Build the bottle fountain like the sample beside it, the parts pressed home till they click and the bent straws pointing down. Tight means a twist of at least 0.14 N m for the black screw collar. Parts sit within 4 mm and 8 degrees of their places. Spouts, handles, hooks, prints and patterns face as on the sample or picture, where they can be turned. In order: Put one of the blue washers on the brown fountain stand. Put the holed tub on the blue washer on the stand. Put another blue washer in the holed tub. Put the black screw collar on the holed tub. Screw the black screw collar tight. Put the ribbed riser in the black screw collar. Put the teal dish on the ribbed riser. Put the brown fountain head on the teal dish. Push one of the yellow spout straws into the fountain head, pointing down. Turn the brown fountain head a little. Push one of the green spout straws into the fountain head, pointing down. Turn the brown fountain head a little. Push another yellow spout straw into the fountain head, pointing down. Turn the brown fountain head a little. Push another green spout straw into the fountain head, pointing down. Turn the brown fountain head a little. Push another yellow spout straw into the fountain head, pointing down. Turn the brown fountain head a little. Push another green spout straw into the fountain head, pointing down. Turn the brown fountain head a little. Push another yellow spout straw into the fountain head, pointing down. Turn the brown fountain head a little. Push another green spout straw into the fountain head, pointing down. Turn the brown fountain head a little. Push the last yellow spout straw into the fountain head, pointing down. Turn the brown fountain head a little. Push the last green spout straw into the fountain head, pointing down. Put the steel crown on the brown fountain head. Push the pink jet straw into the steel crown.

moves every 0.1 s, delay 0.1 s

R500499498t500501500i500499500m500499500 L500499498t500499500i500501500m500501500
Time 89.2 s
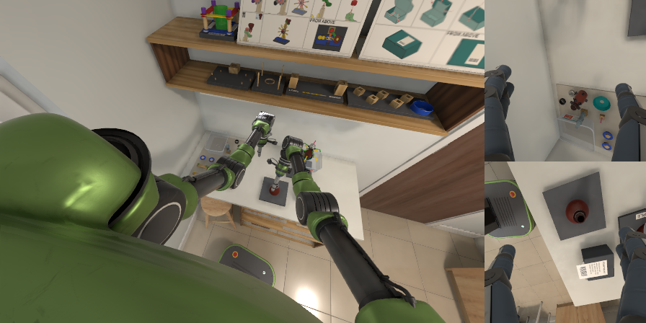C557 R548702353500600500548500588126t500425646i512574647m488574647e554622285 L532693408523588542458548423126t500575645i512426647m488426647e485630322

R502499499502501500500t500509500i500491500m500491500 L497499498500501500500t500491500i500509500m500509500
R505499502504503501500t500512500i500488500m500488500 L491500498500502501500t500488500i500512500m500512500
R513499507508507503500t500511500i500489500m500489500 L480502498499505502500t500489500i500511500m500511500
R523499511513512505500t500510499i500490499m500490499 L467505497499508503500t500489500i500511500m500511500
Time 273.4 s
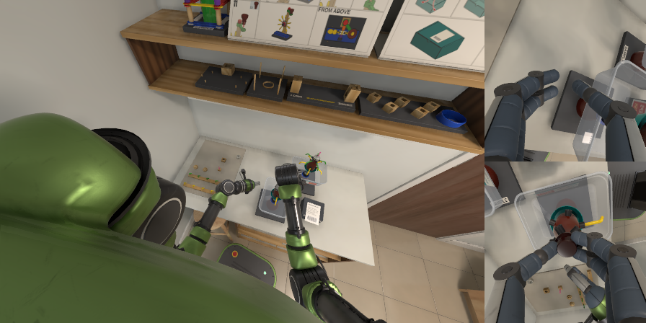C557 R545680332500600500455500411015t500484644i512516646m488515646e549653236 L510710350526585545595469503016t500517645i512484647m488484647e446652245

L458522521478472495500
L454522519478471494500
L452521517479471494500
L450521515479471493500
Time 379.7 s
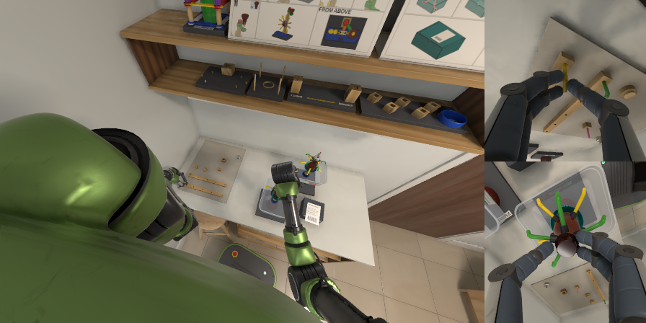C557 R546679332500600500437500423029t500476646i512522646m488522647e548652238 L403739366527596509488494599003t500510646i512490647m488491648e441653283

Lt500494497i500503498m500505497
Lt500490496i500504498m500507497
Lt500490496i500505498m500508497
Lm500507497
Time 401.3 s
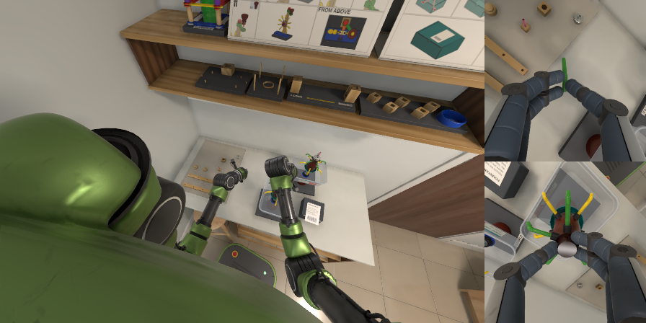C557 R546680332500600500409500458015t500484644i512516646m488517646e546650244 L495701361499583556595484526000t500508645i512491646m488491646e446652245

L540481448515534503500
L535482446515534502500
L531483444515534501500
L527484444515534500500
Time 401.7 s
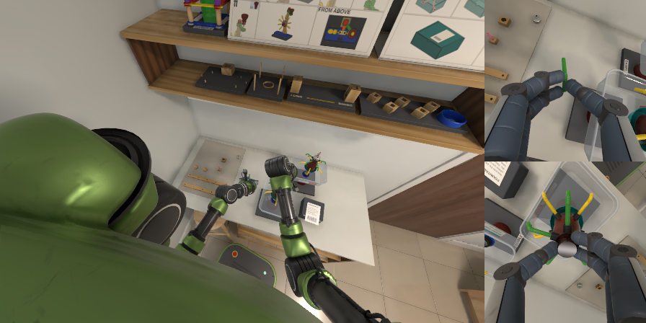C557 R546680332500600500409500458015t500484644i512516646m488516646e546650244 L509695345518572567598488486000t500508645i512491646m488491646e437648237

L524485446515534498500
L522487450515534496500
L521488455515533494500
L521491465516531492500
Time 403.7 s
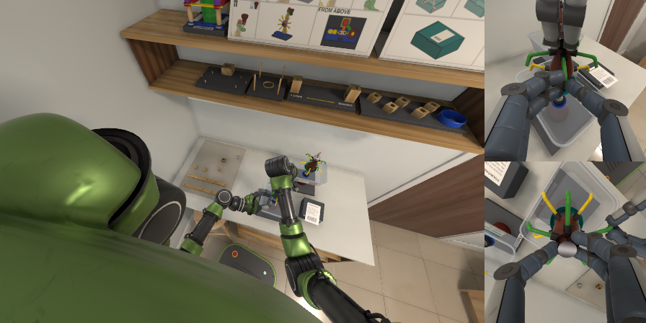C557 R546680332499600500409500458015t500484644i512516646m488516646e546650244 L531687321580537548552500414000t500508645i512491646m488491646e438648234

hold
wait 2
L501499500
L502499500
L504499502
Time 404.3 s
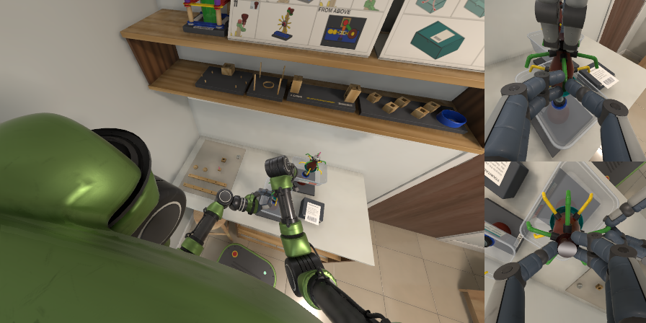C557 R546680332500600500409500458015t500484644i512516646m488516646e546650244 L531687322580537548551500414000t500508645i512491646m488491646e439648235

L505499502
L505500502
L504500502
L504499502
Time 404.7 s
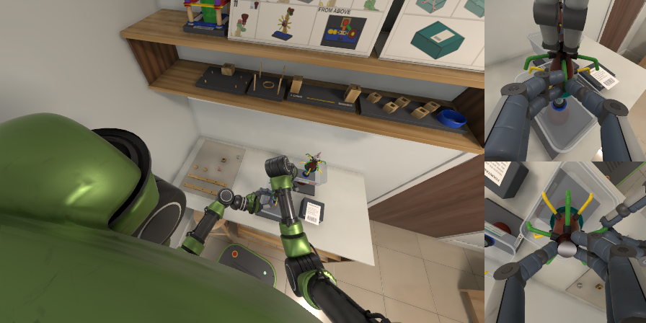C557 R546680332500600500409500458015t500484644i512516646m488516646e546650244 L532687322580537548551500414000t500508645i512491646m488491646e439649236

L503499502500499500500
R500500498 L503499501
hold
L502499500500500500500
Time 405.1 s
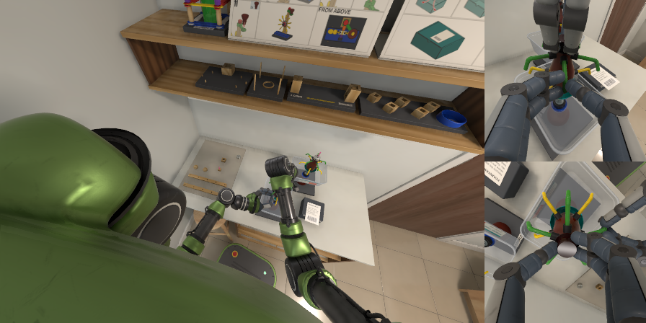C557 R546680332500600500409500458015t500484644i512515646m488516646e546650244 L533687322579537548552500414000t500509645i512491645m488491646e439649237

hold
L502499501
Rt500520491i500483493m500482493
L501499500
L500500499
L499500498t500497499i500503499m500504499
Lt500501500i500501500m500501500
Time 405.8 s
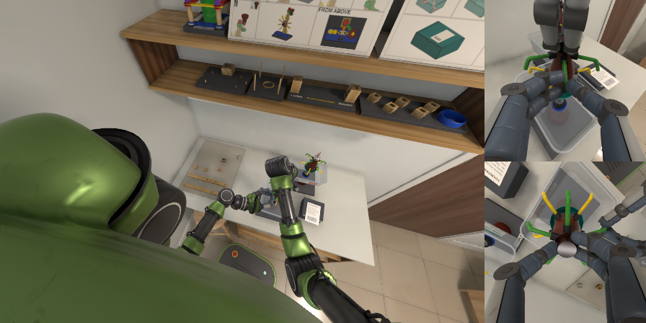C557 R546680332500600500409500458015t500484644i512515646m488516646e546650244 L533687322579537548552500414000t500509645i512491645m488491646e439649237

Lt500502500i500498500m500498500
Lt500502500i500497500m500497500
Lt500503500i500496500m500496500
Lt500506500i500495500m500495500
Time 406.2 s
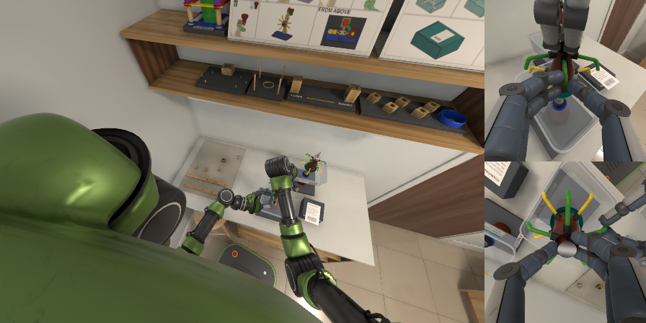C557 R546680332500600500409500458015t500484644i512516646m488516646e546650244 L532687322579537548552500414005t500511645i512489646m488489646e439649236

hold
Li500497501m500497500
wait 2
L499499498
L497498496
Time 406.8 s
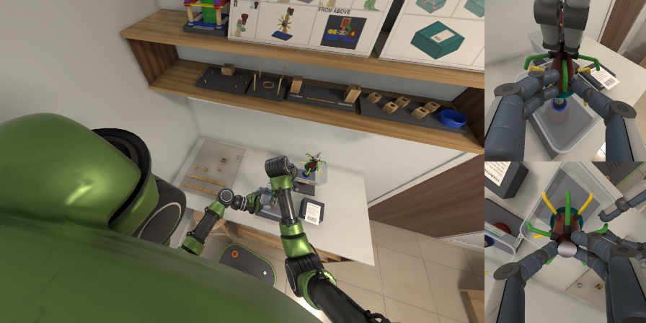C557 R546680332500600500409500458015t500484644i512516646m488516646e546650244 L532687322579537548552500414015t500517645i512484647m488485646e438649236

L492497494499499500500
L485496491498496501500
R500499498t500510496i500491497m500491497 L478496492496491504500t500509500i500491500m500491500
Rt500499500i500499500m500499500 L472497495494485506500t500512500i500488500m500488500
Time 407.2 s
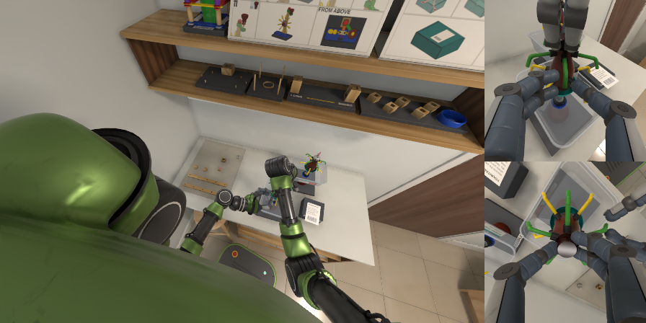C557 R546680332500600500409500458015t500484644i512516646m488516646e546650244 L530686321579538549553499415015t500517645i512484647m488484646e438648234

Rt500498500i500502500m500501500 L470499505491479508500m500489500
Rt500498500i500503500m500503500 L470503518488474510500
R500498499t500497500i500504500m500504500 L473507533486470509500
R500496500i500504500m500504500 L477510546485469508500
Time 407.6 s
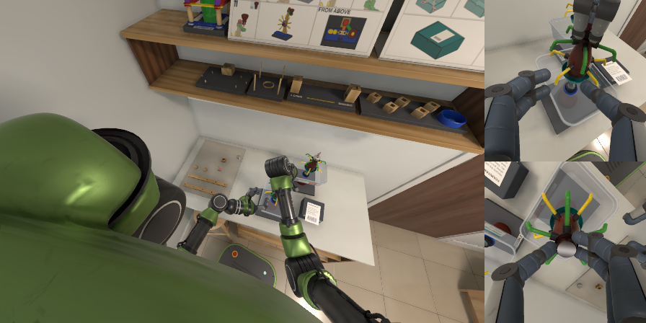C557 R546680332500600500409500458019t500481645i512517646m488518647e546650244 L521687322564549559569497428038t500528645i512473647m488473646e435644226

R501490500t500498500 L482512556485469506500
R502482500500501501500t500498500i500502500m500502500 L485514562484470504500
R507474500501502505500t500498500i500502500 L488516564483470502500
R515468500503502510500t500498501m500501500 L489517566482471501500
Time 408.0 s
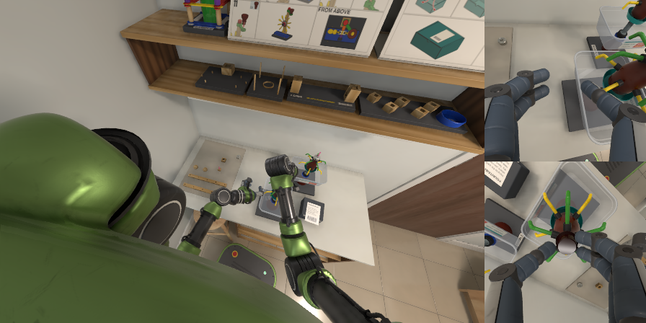C557 R546677332500600500409500458026t500479645i512521646m488522647e546650245 L513691339538564567589493456039t500529645i512472647m488472646e438647233

R527465501505503516500t500498501 L490517566482471499500
R540465501507505522500 L490516567481471498500
R550466502509506526500i500501501 L489516566481471497500
R557467502510506527500 L488515567481471496500
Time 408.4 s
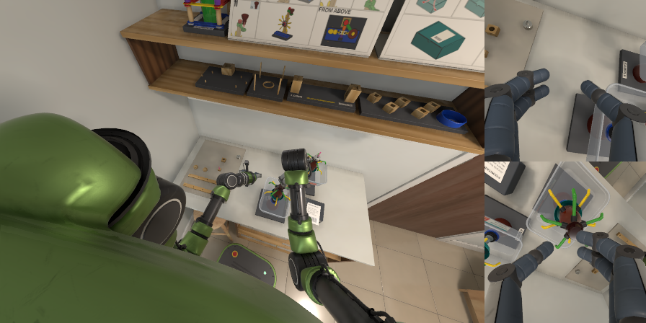C557 R553667333484599505409488461029t500476646i512522646m488522647e550649247 L509697361518577561598487489039t500529645i512472647m488472646e448653250

R559467502511506528500 L487514567481470496500
R560467502511506528500 L485513567481470495500
R557469501511506527500 L484512567481469494500
R552472500510506525500 L481511567482469494500
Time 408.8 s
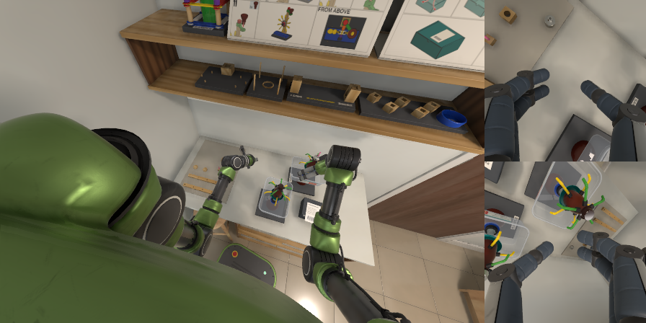C557 R570656334456588518414464464030t500476646i512523647m488523647e561648248 L505703383504589546596484524039t500529645i512472647m488472646e456655271

R543477500508505520500 L480509566483468494500
R531483499506503515500 L479508564484468494500
R520488499504502509500 L479508560484467494500
L479508555484467494500
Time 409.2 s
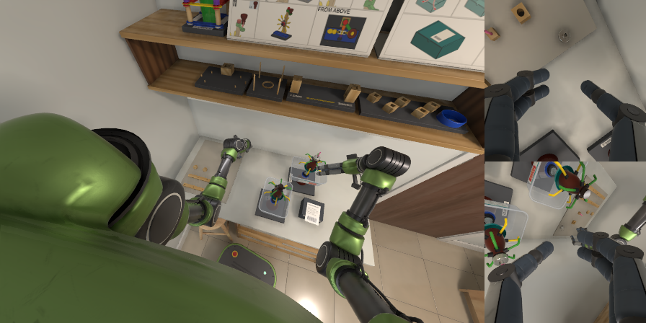C557 R585648335437572529423447465030t500476646i512523647m488523647e571646249 L498707404497596527580486559039t500529645i512472647m488472646e462650295

L481508546485469494500
L484508536487471495500
L489508524489477496500
L493507514492483497500
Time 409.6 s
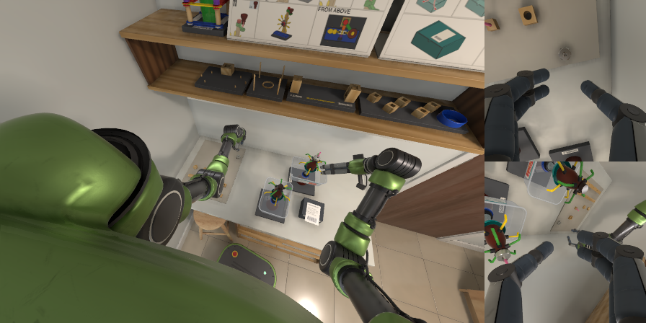C557 R587646334434569530425444465030t500476646i512523647m488523647e573645249 L492711420498600508553495585039t500529645i512472647m488472646e466639317

L497504506495489498500
hold
hold
hold
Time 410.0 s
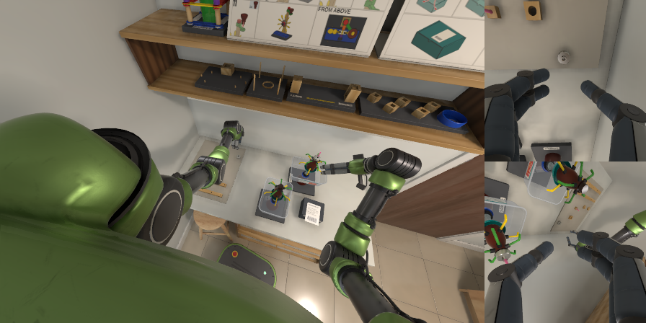C557 R587646334435569530425444465030t500476646i512523647m488523647e573645249 L490713424500600500539500592039t500529645i512472647m488472646e467633326

hold
R500500499 L500500499
R500504499e501504501 L500504499e501502503
R500511499e501511501 L500511499e501509503
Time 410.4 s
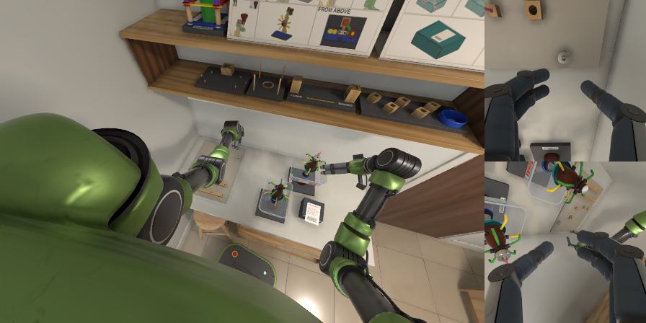C557 R587646334435569530425444465030t500476646i512523647m488523647e573645249 L490713424500600500538500592039t500529645i512472647m488472646e467633326

R500520499e501520500 L500519498e501518503
R500528499e500525499 L500527498e501521504
R500532499e499528498 L500531498e501522505
R500531499e500527499 L500530499e501523505
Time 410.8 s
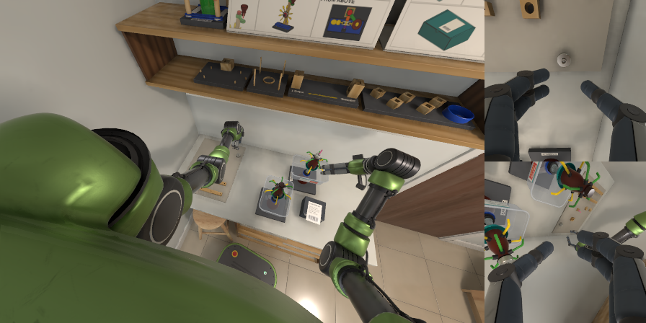C557 R587647335435569531425444464030t500476646i512523647m488523647e573644249 L490714424500600500538500592039t500529645i512472647m488472646e467631326

R500529498e500528500 L500528499e501524504
R500527498e501528500 L499526499e501525503
R500526498e501527501 L499525498e500526502
R500526499e501527501 L499525498e500525502
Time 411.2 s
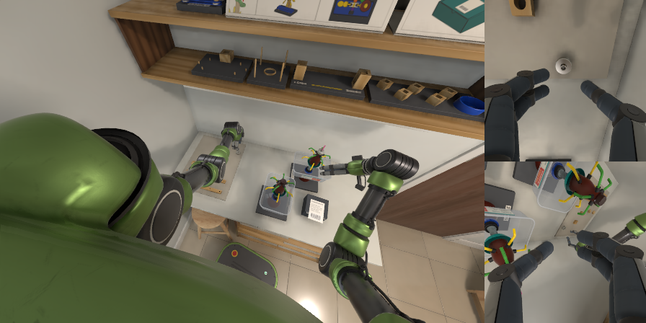C557 R587648334435569530425444465030t500476646i512523647m488523647e573645248 L490715424500600500538500592039t500529645i512472647m488472646e467631327

R500524499e501526502 L500524499e501525502
R500519499e503524504 L500518499e500526500
L500510499e500518500
hold
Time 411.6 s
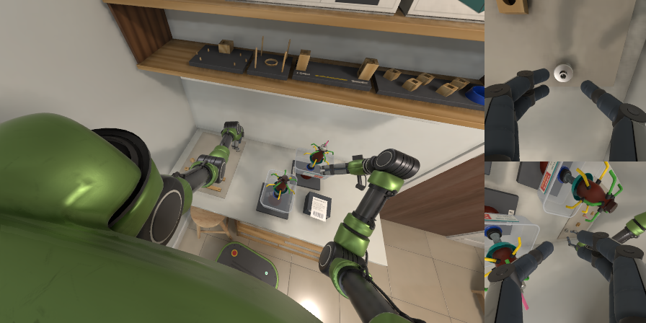C557 R587647335435569531425444465030t500476646i512523647m488523647e573645249 L490714424500600500538500592039t500529645i512472647m488472646e467631326

hold
hold
hold
hold
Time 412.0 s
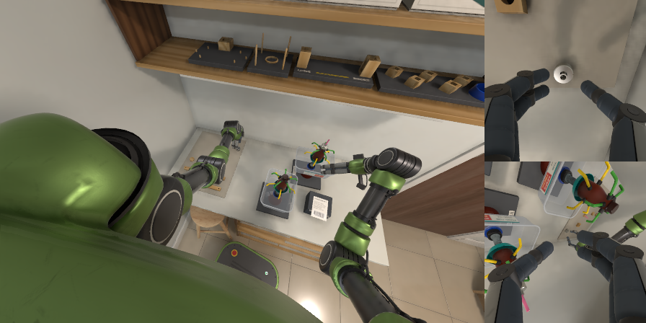C557 R587646335435569530425444465030t500476646i512523647m488523647e573645249 L490713424500600500538500592039t500529645i512472647m488472646e467633326

hold
L500502499
L500505498
L500511498
L501516498
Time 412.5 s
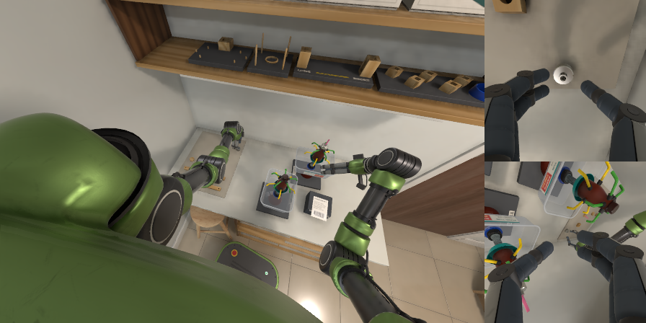C557 R587646335435569530425444465030t500476646i512523647m488523647e573645249 L490714424500600500538500592039t500529645i512472647m488472646e467632326

L501518499
L500517499
L500513498
L499508498
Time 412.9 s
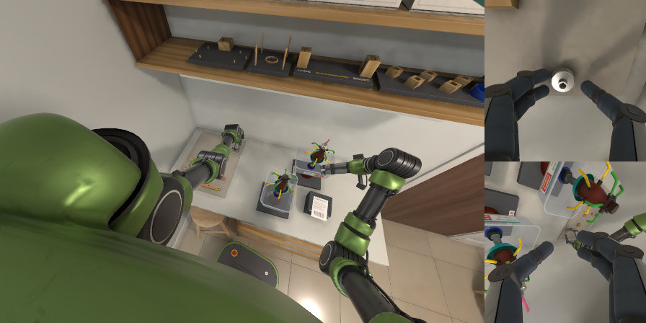C557 R587646335435569530425444465030t500476646i512523647m488523647e573645249 L491720424500600500538500592039t500529645i512472647m488472646e468629329

hold
hold
L500499498
Lt500496500i500504500m500504500
Lt500495500i500505500m500505500
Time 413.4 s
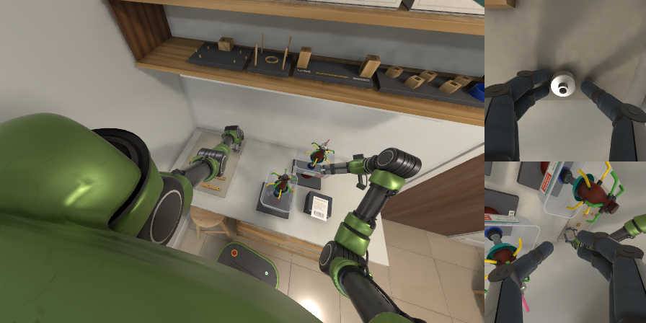C557 R587646335435569530425444465030t500476646i512523647m488523647e573645249 L490722424500600500538500592039t500529645i512472647m488472646e468628331

Li500505500
Lt500496500i500505500m500505500
Lt500496500i500505500m500505500
Lt500496500i500505500m500505500
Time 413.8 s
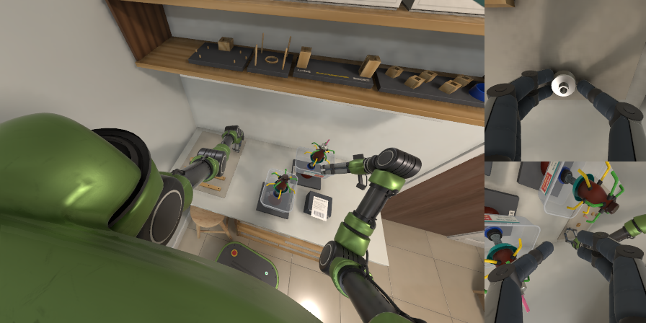C557 R587646335435569530425444465030t500476646i512523647m488523647e573645249 L491722424500600500538500592028t500523645i512478647m488478646e468628331

Lt500501500i500505500m500501500
Lt500496499i500503499m500503499
Lt500487496i500509497m500509497
Lt500479492i500514495m500514495
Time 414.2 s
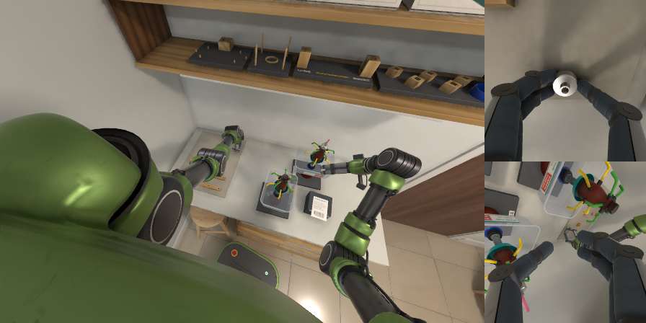C557 R587646335435569530425444465030t500476646i512523647m488523647e573645249 L491722424500600500538500592026t500523645i512480647m488480646e468628331

Lt500479491i500515494m500515494
Lt500480491i500517493m500517494
Lt500481492
hold
